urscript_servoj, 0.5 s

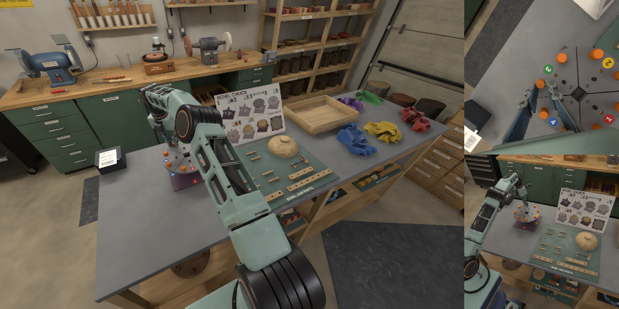R joints 1 67 25 39 -32 71 54, 754 59 135, 14 -10 -98, -59 -81 0, 21. Torso joints 454. Base. Camera -5 99 716, 66 -31 -68, -43 -90 0
servoj([0.0149, 1.1725, 0.4409, 0.6833, -0.5590, 1.2323, 0.9387])
rq_move(216)
set_torso([0.454])
set_base([0.000, 0.000, 0.0000])

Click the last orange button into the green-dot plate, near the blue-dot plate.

servoj([0.0123, 1.1759, 0.4410, 0.6712, -0.5584, 1.2415, 0.9352])
rq_move(193)
set_base([0.000, 0.000, -0.0001])
